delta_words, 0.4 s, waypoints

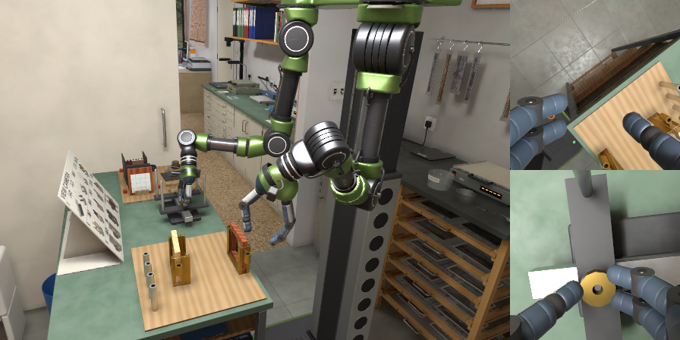R -249 651 1246, -15 99 -6, -38 0 92, 20, tips 0 -18 145, 12 18 147, -12 19 146. L 32 421 677, -24 97 -10, -93 -20 31, 46, tips 0 32 145, 12 -31 147, -12 -31 147. Base. Camera 1605, 2 38 93, 100 -4 0

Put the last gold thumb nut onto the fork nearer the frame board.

R down 1 cw 2 close 14t500511496i500490497m500490497 L right 0 cw 1 open 1t500500500i500500500m500500500 B500500500
